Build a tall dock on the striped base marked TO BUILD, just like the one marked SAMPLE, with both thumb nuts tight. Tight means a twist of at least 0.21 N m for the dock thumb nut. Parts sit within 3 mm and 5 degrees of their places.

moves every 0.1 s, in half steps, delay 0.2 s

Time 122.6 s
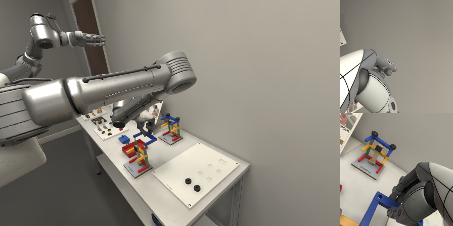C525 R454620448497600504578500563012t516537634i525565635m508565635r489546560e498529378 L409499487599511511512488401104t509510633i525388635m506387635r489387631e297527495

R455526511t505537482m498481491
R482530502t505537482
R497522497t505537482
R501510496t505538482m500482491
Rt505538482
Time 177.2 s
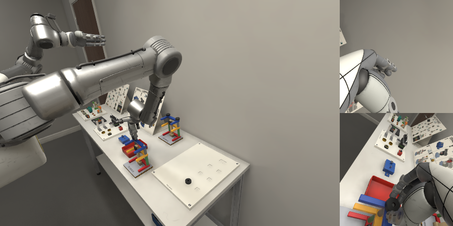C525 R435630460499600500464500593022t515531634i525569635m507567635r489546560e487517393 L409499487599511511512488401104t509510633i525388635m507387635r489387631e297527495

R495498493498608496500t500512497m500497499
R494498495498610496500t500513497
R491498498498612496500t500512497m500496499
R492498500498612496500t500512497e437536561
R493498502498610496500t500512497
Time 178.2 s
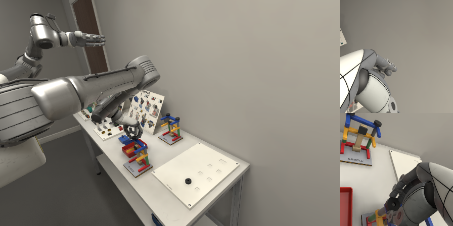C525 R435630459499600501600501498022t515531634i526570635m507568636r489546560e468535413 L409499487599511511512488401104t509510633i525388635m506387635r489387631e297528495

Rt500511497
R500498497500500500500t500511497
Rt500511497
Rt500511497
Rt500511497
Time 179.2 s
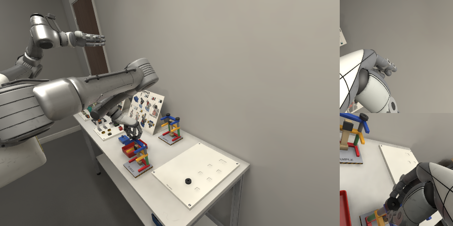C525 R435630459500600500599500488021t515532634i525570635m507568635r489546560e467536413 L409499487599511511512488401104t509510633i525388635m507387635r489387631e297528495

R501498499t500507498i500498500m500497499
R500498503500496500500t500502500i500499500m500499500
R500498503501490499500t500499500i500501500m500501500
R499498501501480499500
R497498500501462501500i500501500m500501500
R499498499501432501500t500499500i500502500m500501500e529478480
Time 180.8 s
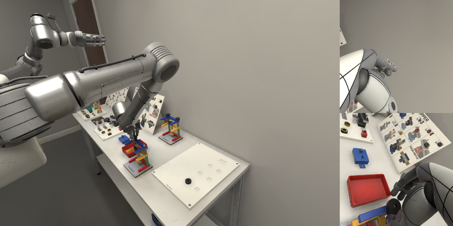C525 R434630460501600500502500600037t514525634i526577635m507577635r489543570e488523393 L409499487599511511512488401104t509510633i525388635m507387635r489387631e297528495

R504496498499394504500
R503496500499394504500
R500498500500394503500
R499498501499396501500
R499498501497396500500
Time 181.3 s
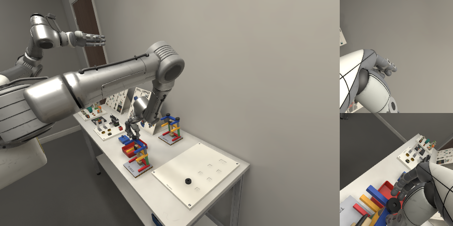C525 R435630459501600500418501558037t514524634i526577635m507577635r489543571e490523391 L409499487599511511512488401104t509510633i525388635m507387635r489387631e297528495

R497496503497394500500
R496496502497394500500
R496496502497394500500
R497498500499394499500e423540565
R497498500499394499500
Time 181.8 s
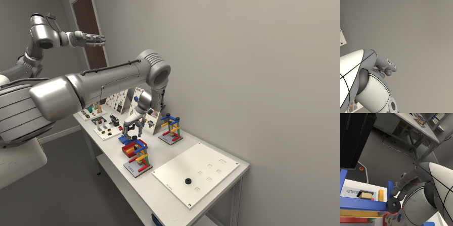C525 R435630460500600501406500465037t514524634i526577635m507577635r489543571e477529406 L409499487599511511512488401104t509510633i525388635m507387635r489387631e297528495

R497500497499394499500
R496498499499394499500e424512545
R496498499499408499500e446516530
R497498500500446497500
R499498499500482497500
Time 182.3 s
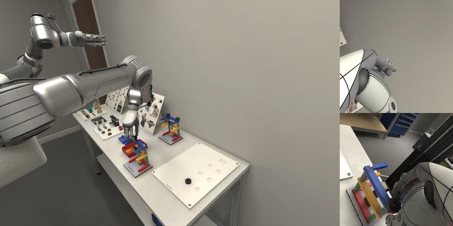C525 R435631460499600500476500403037t514524634i526577635m507577635r489543571e459533418 L409499487599510511512488401104t509510633i525388635m507387635r489387631e297528495

hold
hold
Rt500502500i500499500m500498500
R498498496t501504500i500496500m500496500
Rm500496500
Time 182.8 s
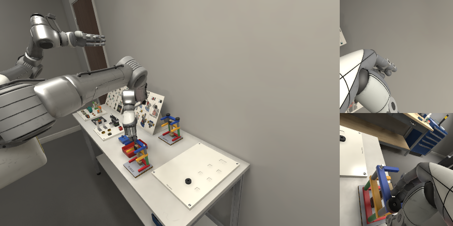C525 R435631460500600500500500400037t514524634i526577635m507577635r489543571e455534420 L409499487599511511512488401104t509510633i525388635m507387635r489387631e297528495

Rt501504500i500496500m500496500
Rt501503500i500496500m500496500
Rt500503500i500496500m500496500
Rt500503500i500496500m500495500
Rt499500500i500501500m500499500
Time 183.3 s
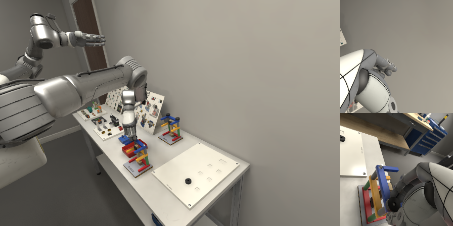C525 R435631460500600500500500400026t515529634i526572635m507571635r489543571e455534420 L409499487599510511512488401104t509510633i525388635m507387635r489387631e297528495

Rt500504499i499499500m500498499r500500499
Rt501509498i499497499m500497498r500500497
R500498497500512500500t501510498i499495499m500496498
R500498497500550500500t500508498i500496499r500500497
R501498496501586501500t500508498i500495499m499494498r500500497
R503498494501602501500t500508498i499494499r500500497
R501496496501602501500t500510497r500500497
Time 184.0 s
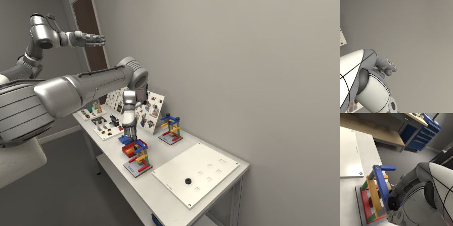C525 R434630460501600500485500401022t516532634i526571635m507570635r489543568e457535419 L409499487599510511512488401104t509510633i525388635m507387635r489387631e297528495

R500496494501602501500t500510497r500501497
R498498496501604501500t500510497r500501497
R498496496501604501500t500511498r500501497
R500496494501604501500t500511497m500497499r500501498
R500498494503604503500t500512497r500501498e560482433 Le501504501
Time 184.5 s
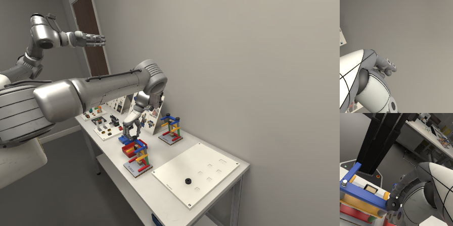C525 R435631460501600500412501453022t515531634i525569636m506568635r489544563e477537406 L409499487599511511512488401104t509510633i525388635m507387635r489387631e297528495

R500498494503604503500t500512497r500502499
R501498496501604501500t500512497
R500498497501602501500t500511497
R498498496503598500500t500511497
R498498496503592500500t500511497
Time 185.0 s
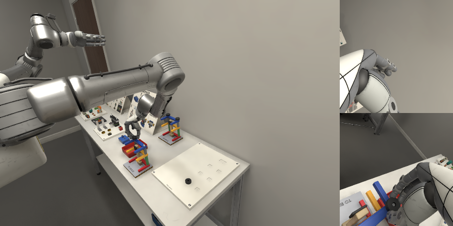C525 R435631460501600499411501545022t515531634i525570636m506568635r489546560e491529390 L409499487599511511512488401104t509510633i525388635m506387635r489387631e297528495

R497498497503590500500t500511497
R497498497503592500500t500511497e460462542
R496498499501594499500t500512497e473496533
R496498499500598497500t500512497i500497499e490542520
R494498497498600496500t500512497e489560525
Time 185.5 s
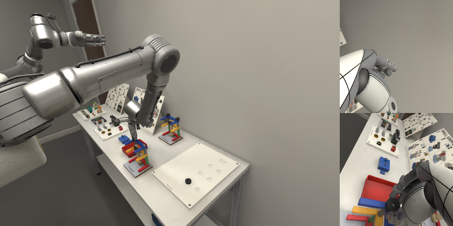C525 R435631460498600500476500597022t515530634i525569635m506568635r489547560e486516394 L409499487599511511512488401104t509510633i525388635m507387635r489387631e297528495

R496500496498590496500t500513497
R497500497501552496500t500513497
R497500497501518496500t500512497
Rt499511497
R499498499t499512497
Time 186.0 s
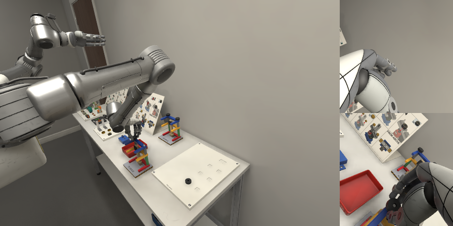C525 R435631460499600500550500587022t515530634i526569635m506569635r489547560e483526400 L409499487599511511512488401104t509510633i525388635m507387635r489387631e297528495

R499498499500504500500t499511497i499496499
R499498499500518500500t499511497e488498513
R497498500500526500500t499511497
R497498500500518497500t499511497
Rt499511497
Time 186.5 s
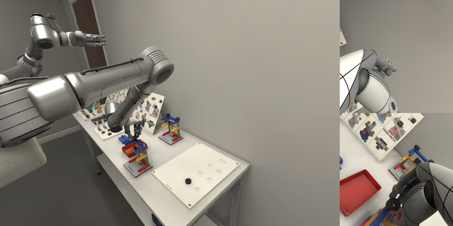C525 R435631459499600500556500583022t515531634i526569635m506568635r489547560e481526401 L409499487599511511512488401104t509510633i525388635m507387635r489387631e297528495

Rt499512497
Rt499511497
Rt500517495i499493498m500494498
Rt502529489i498487495m500488495r500499501
Rt503538484i497483494m500484493
Rt503538484i497483494
R497496500501502501500t503538483m499484493r500501499
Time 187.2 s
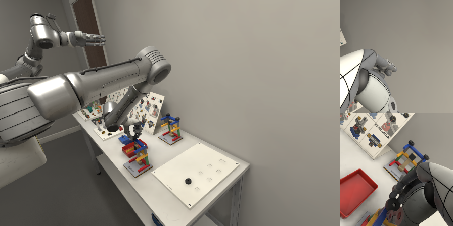C525 R435631459500600500562500578020t515532634i526568635m507567635r489546561e479526403 L409499487599511511512488401104t509510633i525388635m507387635r489387631e297528495

R497498500501508501500t503538483i497482493
R496498502500514500500t503538483
R496498502500524500500t503538483
R496500502500532500500t503538483
R496500502501536499500t503538483e477510522
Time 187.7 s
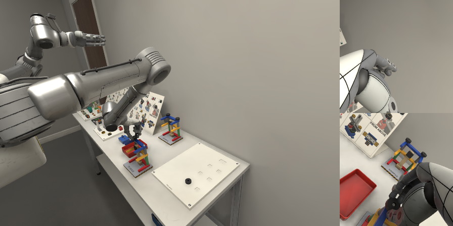C525 R435631459500600500568500574019t516532634i526568635m507567635r489547560e479527403 L409499487599511511512488401104t509510633i525388635m507387635r489387631e297528495

R496500502501530499500t503538483
R496500502500518500500t503538483
Rt503538483
Rt503538483
Rt503538483
